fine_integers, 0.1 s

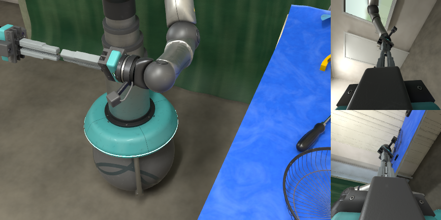R 419 42 209, 0 100 0, 20 0 -98, 6. L 416 78 209, 0 -100 0, -40 0 -91, 6. Camera 1119 605 823, -68 -28 -68, -36 93 -2
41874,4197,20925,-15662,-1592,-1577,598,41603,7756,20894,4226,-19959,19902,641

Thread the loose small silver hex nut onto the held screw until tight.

41794,4269,20926,-15644,-1663,-1592,4,41514,7725,20954,4248,-20042,19872,37
